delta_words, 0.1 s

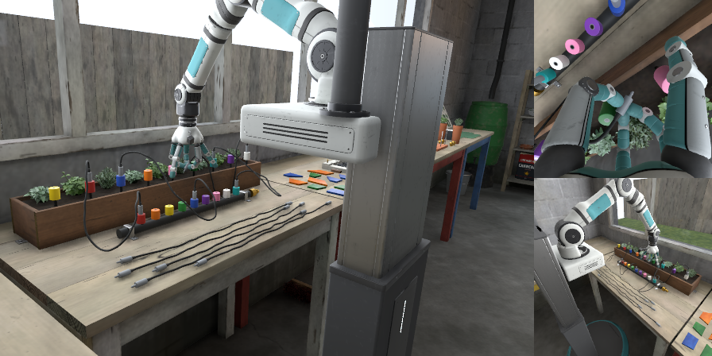R -257 331 1329, 0 100 0, -79 0 62, 9, tips 0 -12 131, 90 -29 145, 6 11 132, -7 11 131, -100 -32 140. Base. Camera 455, 1 25 97, 100 -5 0

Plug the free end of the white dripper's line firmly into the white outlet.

R right 4 up 28 near 5 tipaway 1 tipright 1 close 9t500506496i500500500m497493495r503495497l500500500 B500500500
